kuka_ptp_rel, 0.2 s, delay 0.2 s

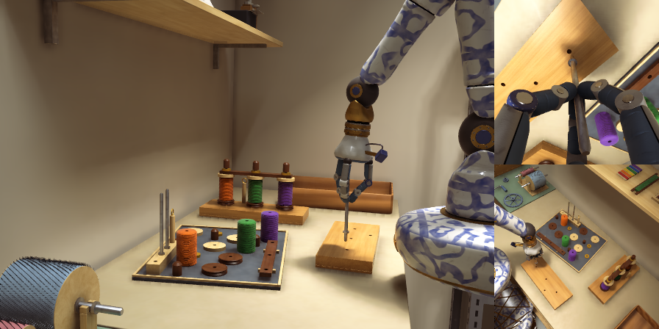R joints 19 5 1 141 4 30 -37, 341 -81 945, 8 1 -100, 96 27 8, 3, tips 0 -9 146, 9 5 146, -8 5 146. Torso joints 552. Base. Camera 258 1121 1189, 27 -95 -14, -96 -27 2

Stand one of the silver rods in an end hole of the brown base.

PTP_REL {A1 0.04, A2 -0.03, A3 -0.02, A4 0.07, A5 0.02, A6 -0.04, A7 -0.08}
GRIP(0.1)
